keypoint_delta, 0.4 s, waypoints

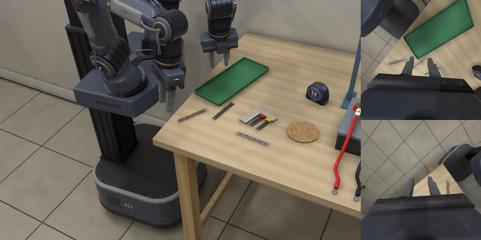R -98 705 908, -14 99 -7, -41 0 91, 36. L 63 776 1196, -2 99 17, 99 0 14, 36. Camera 1714, -5 65 76, 100 8 0

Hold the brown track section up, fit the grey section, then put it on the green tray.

R486527495521496486478496451 L443529460531494484542494551
